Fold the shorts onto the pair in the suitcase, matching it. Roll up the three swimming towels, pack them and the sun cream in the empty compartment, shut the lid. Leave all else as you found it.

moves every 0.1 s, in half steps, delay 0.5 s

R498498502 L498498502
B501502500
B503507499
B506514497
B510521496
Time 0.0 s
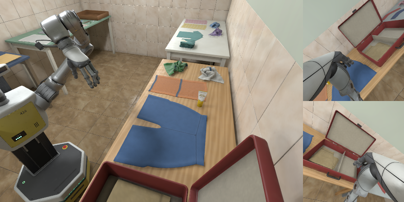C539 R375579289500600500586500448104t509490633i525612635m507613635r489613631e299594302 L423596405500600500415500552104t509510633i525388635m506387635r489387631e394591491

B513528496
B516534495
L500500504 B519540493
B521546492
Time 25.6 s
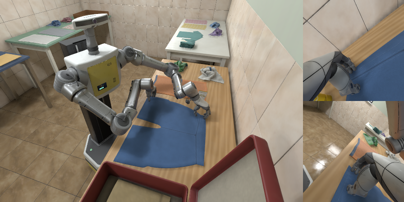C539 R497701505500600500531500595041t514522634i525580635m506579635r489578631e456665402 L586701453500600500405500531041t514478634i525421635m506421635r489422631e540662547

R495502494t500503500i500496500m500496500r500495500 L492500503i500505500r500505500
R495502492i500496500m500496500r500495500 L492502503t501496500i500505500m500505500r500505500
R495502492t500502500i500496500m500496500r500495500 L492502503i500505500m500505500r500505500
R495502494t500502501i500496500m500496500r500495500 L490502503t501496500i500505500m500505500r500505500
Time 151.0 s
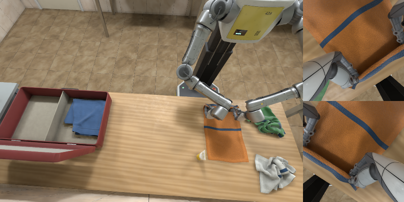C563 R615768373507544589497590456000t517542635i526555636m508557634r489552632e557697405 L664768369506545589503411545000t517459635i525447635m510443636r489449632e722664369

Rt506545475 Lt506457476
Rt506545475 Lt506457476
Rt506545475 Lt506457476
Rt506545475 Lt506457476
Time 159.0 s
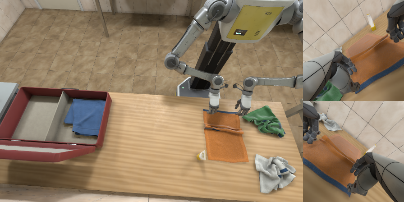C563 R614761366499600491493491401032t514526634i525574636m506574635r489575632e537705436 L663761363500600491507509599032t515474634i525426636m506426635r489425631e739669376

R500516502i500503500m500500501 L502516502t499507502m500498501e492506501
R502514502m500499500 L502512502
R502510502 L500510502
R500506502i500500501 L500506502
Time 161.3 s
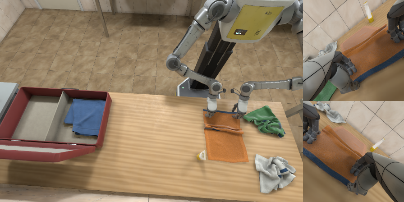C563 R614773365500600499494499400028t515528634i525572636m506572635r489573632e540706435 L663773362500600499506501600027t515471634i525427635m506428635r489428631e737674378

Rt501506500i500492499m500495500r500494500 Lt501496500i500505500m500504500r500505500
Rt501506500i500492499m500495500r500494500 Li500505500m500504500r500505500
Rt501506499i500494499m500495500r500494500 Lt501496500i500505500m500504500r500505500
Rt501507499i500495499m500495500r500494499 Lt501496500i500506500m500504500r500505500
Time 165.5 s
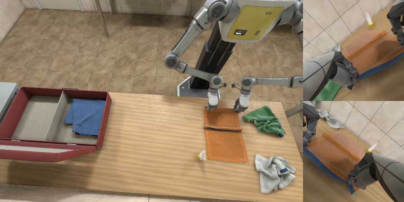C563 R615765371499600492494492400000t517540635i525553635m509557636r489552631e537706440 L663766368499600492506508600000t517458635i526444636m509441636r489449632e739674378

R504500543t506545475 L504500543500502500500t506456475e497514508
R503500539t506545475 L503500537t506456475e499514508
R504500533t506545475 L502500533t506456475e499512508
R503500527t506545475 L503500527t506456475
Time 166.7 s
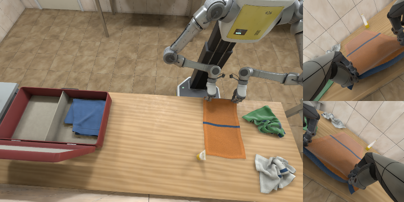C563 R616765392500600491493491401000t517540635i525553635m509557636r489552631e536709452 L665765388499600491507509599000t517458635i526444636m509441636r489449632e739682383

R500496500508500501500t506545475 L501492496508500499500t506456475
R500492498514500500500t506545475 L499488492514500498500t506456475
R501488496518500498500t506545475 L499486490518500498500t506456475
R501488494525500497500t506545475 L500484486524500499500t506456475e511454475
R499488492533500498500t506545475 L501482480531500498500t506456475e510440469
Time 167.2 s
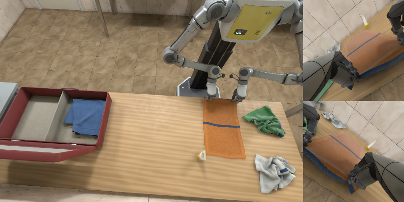C563 R616765392499600491493491401000t517540635i525553635m509557636r489552631e536709452 L665765388499600491507509599000t517458635i526444636m509441636r489449632e739682383

R499490490534500498500t506545475 L499484478535500496500t506456475e508438471
R500494488534500498500t506545475 L499492476537500497500t506456475e505442474
R500498488536500499500t506545475 L499498476537500497500t506456475e499448476
R498502486537500497500t506545475 L499500476536500499500t506456475e491450477
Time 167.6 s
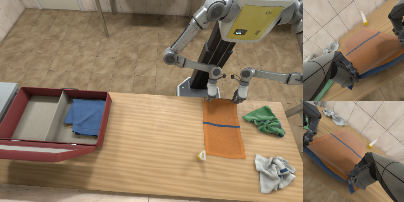C563 R616764391500600501493501400000t517540635i525553635m509557636r489552631e536708449 L665764387500600501507499600000t517458635i526444636m509440637r489449632e741678381

R498506482535500496500t506545475 L499502474534500498500t506456475e484458480
R497508477534500498500t506545475 L500506472535500496500t506457475e477460479
R497510477536500499500t506545475 L498512471535500496500t506458475
R499512478536500499500t506545475 L498514469535500496500t506458475
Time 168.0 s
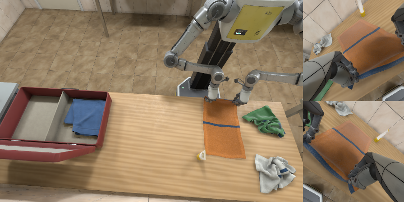C563 R616763390502597526493526404000t517540635i525553635m509556636r489552631e536706440 L665761383502596526507474596000t517458635i526444636m509440637r489449632e742666375

R499514478533500498500t506545475 L500516472533500498500t506458476
R498514482527500497500t506545475e521488460 L501520474527500497500t506458476
R498512488520500499500t506545475 L501520480520500499500t506458476
R499510492514500500500t506545475 L500516488514500498500t506458476
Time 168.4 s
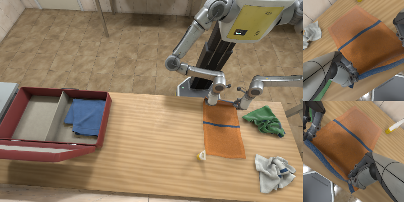C563 R616763387503588548494548413000t517540635i525553635m509556635r489552631e539703429 L664762379504587549506451587000t517456634i526444636m509440637r489449632e739656370

R501506496508500499500t506545475 L501510494508500499500t506458476
Rt506545475 L502504498t506458476
R500500502500500500500t506545475 L502500500500500500500t506458476
Rt506545475 Lt506458476
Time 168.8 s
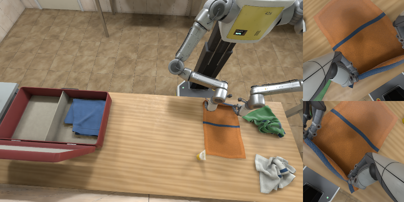C563 R616766382505570571495571430000t517540635i525553635m509556635r489552631e544700420 L664765372505570571505429570000t517456634i526444636m509440637r489449632e731654367

Rt506545475 Lt506458476
Rt506545475m497486493 Lt506458476
R500498500t504535483i495483492m497491496r500504501 Lt504468483i495517491m497511493r500496500
Rt501513494i499500498m498503499r500509501 Lt500491495i498501498m498500497r500491500
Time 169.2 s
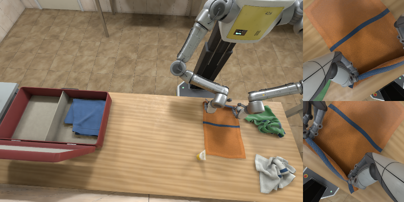C563 R616768381505564576495577436000t517540635i525553635m509556635r489552631e546700417 L663768370505564576505424564000t517456634i526444636m509440637r489449632e727656367

Rt499495499i500514501m499512500r500513500 Lt498509500i500486501m498492499r500480502
Rt498490500i500517501m500513500 Lt498514501i500488500m499491500r500485500
Rt498487501i498515499m500512501r500510500 Lt497515501i499489499m499491500
Rt499493500i499506499m499504500 Lt499508500i499496499m500497500
Rt500499500i499500499 Lt500502500i500499500
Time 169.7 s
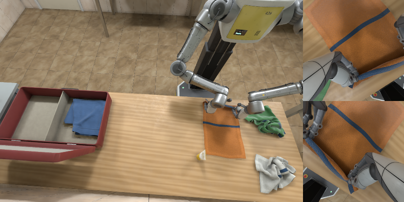C563 R615768381505564576495577436000t517540635i526553636m507557635r489554631e547700417 L663768370505565576505424564000t518455634i525443636m508439636r489447631e727656367

Lt500499500i500501500
R500496500i500501500 L500498500
Rt501506499i500499500m500499500r500496500 L500496500i500501500
R500496498t501510498i500496499m500498500 L500496498e492494497
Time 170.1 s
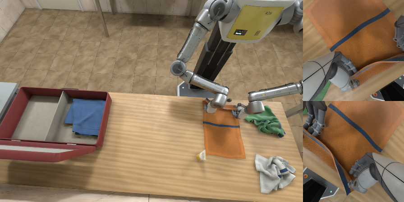C563 R615768381505564576495577436023t515531634i525571636m507571635r489567631e547700417 L664768370505564576505424564023t515469634i525430635m506430635r489431632e727656367

R500496498t501510498 L500496498
R500494498t500505498m500498499r500498500 L500494498
R500494498t499500500m500499500 L502494498
Rt499497501i500501501r500498500
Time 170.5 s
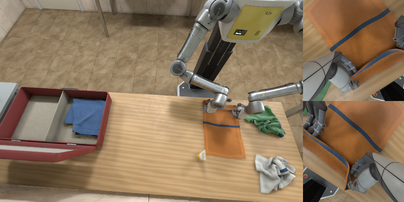C563 R615768381505564576495576436022t515532634i525571635m506570635r489570632e546700416 L664768370505564576505424564022t515469634i525430635m507430635r489430631e727656367

R500496500t499496502r500499500 L500496500
Rt498492502i500503501m500502501r500505500 L500496500
R500498500
R502498500
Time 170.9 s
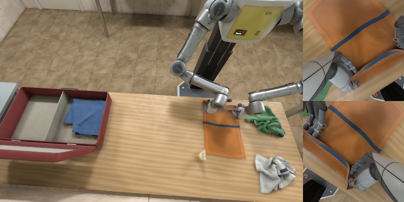C563 R615767380505564576495576436009t517542632i525567634m506568634r489565632e547699416 L663767369505565576505424564022t515469634i525430635m507430635r489430631e727655367

hold
hold
hold
R499490492498500500500t500498500i500502500m500502500r500502500 L499488492498500500500t499503500i500497500m500497500r500496500
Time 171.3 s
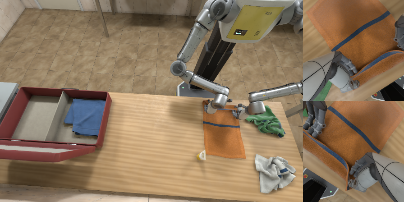C563 R615766379505564576495576436015t516537634i525568635m506568635r489565632e547699416 L663767368505565576505424564022t515469634i525430635m507430635r489430631e727654367

R498480482494500501500t499494500i500505500m500505500r500506500 L498480482494500499500t499507500i500493500m500493500r500493500
R499474478490500501500t499491500i500508500m500508500r500509500 L499474480490500501500t498509500i500490500m500490500r500490500
R499470480486500502500t499491500i500508500m500509500r500509500 L500470482484500502500t499507500
R499468490477500503500i500506500 L501468492476500501500
R502470502469500502500 L503470504469500502500
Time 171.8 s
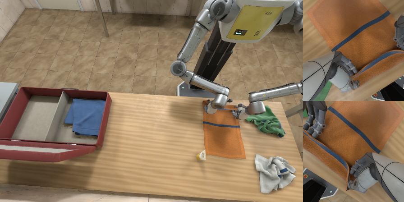C563 R615766379505564576495576436021t515532635i525570635m506570636r489570632e547699415 L663767368505565576505424564022t515469634i525430635m507430635r489430631e727654367

R501472508466500502500 L500472512467500504500t500501500
R501476508466500502500 L502476514467500504500
R501482508467500502500 L502482514467500502500e527510510
R501486508467500504500 L502488514467500502500e519514509
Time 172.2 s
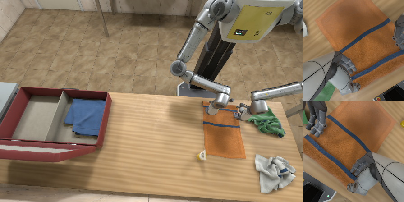C563 R615762374505570571495572430037t514524635i525577635m506577636r489578632e545697414 L663762363505570571505429570040t514477634i525421635m507421635r489421631e728650366

R501492508465500504500 L502492516465500504500
R501496510466500502500 L501496520465500504500
R502498514467500502500 L501500524467500502500
R501500520467500504500e493514537 L503500527467500502500
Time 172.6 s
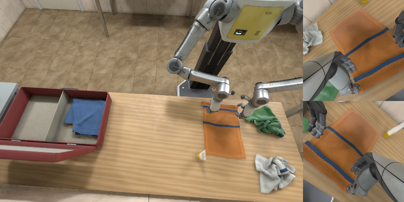C563 R615757374504584555494555416042t514522634i525580635m506581636r489581632e540697420 L663757364504584554506445584042t514478634i525420635m507420635r489420631e736647367

R501502524465500504500e493514541 L502502529465500504500
R503502527466500502500 L502504533465500504500e494550515
R504502531466500502500 L504504535466500502500
R504504533467500504500 L503504537467500502500
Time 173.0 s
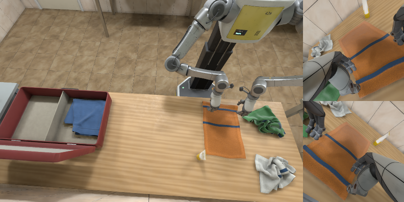C563 R615754374502596528493528404043t514522634i525580635m506581636r489581632e537700427 L663754366502596528507472596043t514479634i525420635m507420635r489420631e740652370

R504504533471500502500 L504504535469500502500
R502504529476500501500 L504506529476500501500e493554525
R501506520482500502500 L503506523482500500500e501546526
R500504514488500502500 L502504516486500500500e503538525
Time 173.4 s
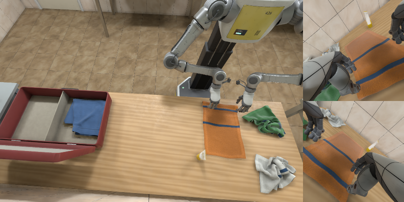C563 R615754377500600502493502400043t514522634i525580635m506581636r489581632e535703437 L664754371500600502507498600043t514479634i525420635m507420635r489420631e740662373

R501502508494500501500 L501502508
L501502504
hold
hold
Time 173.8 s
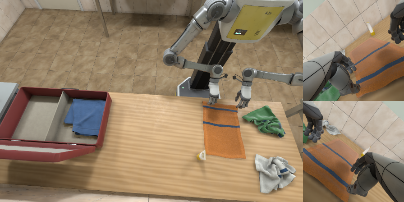C563 R616755383499598480493480402043t514522634i525580635m506581636r489581632e535707447 L664755377498598480507520598043t514479634i525420635m507420635r489420631e739674378

R499500504t501504500i500498500m500497500r500498500 L502502502502500498500t500498500i500502500m500502500r500502500
R499504504502500498500t501507500i500495500m500494500r500494500 L499504504t501495500i500505500m500505500r500505500
R499508506506502499500i500495500 L499506504504502501500t501495500i500505500r500505500
R499510508508504499500i500495500m500495500r500495500 L499510504508502499500t501495500i500505500m500505500r500505500
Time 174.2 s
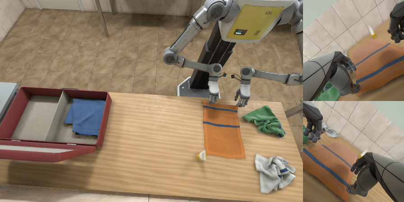C563 R616755384498597474493474404043t514522634i525580635m506581636r489581632e535708450 L664755378498597474507526596043t514479634i525420635m507420635r489420631e739679381

R501512508508504499500t501506498i500497499m500497499 L499514504510504499500t501496500i500505500m500505500r500505500
R501516508510504499500t500500499i500498500 L499516504510504499500t501496500i500504500m500505500r500504500
R499518506512504500500t500499500e503500490 L500518502510504499500t500496499m500501499
R499518506512504500500 L500520502510504499500t501486497i499508498m500504499
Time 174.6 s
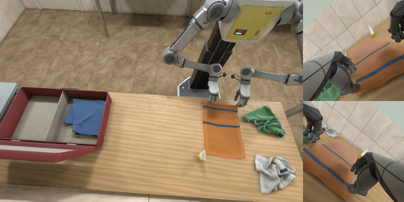C563 R616756385498597475493475403037t514525635i525578636m506578636r489579632e535708450 L664756378498597475507525597039t514477634i525422635m507422635r489422631e739679381

R499520506510504499500 L500520502510504499500t500499500i500501500m500501500
R499520504510504499500 L500520502510504499500t500495499i500503499m500502500e499490494
R500520502508502499500 L500520502508504499500t499506502i501497501m500499501
R500522502506502499500 L500522502506502499500t499504501
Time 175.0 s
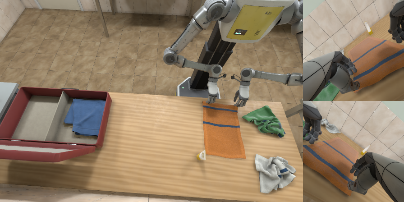C563 R615759386498598482490482402026t515531633i525573635m506573635r489574632e536709451 L664759379498598482510518598027t515471634i525428635m507428635r489428631e740679381

R500524502 L500524502
R500522502 L500522502i500499500
R502520502 L500518502
R502518502e503502494 L502516502e496506501
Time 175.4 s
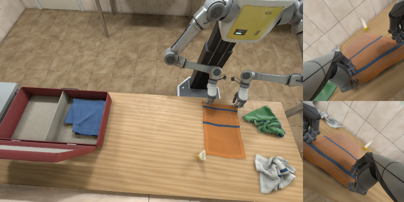C563 R615764387499600491487491401028t515528634i525573635m506573635r489574632e537709450 L664764380499599490513510599018t516465633i525432635m507431635r489429631e740677380

R500514500 L502514502e496504499
R498508500 L502510500e498502500
R500504502m500501501
hold
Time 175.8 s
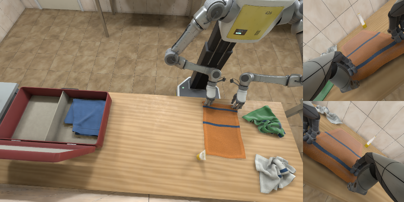C563 R615769387499600494486494401028t515528634i525573635m506573635r489574632e539710451 L663770380499600493514507599023t515469634i525430635m507430636r489429631e739679381

Rm501502501
Li500499501
Rt500501500i500499500m500499501r500498500 Lt500498500i500500501m500501500r500502500
R502502500t501505500i500495500m500496500r500494500 L502502498t501495500i500504500m500505500r500505500
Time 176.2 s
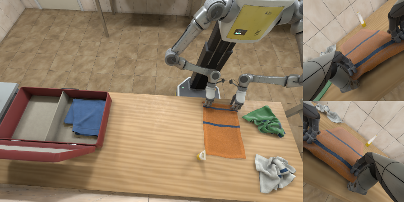C563 R615773387499600493486493401028t515528634i525573635m506572634r489574632e539710450 L663773380499600492514508599022t515469634i525430635m507430635r489429631e738681382

R503502496m500496500 L503502496i500506500r500505500
R503502496t501504500i500495500m500495500r500494500 L503502496t501495500i500506500m500505500r500505500
R501500496t501504500i500495500m500496500r500494500 L503502496t501496500i500505500m500505500r500505500
R501500496i500495500m500496500r500494500 L503502496t501496500i500506500m500505500r500505500
R501502496t501504500i500495500m500496500r500494500 L503502496t501495500i500506500m500505500r500505500
R499502496t501505500i500495500m500496501r500494500 L503502496t501495500i499507500m500505500r500505500
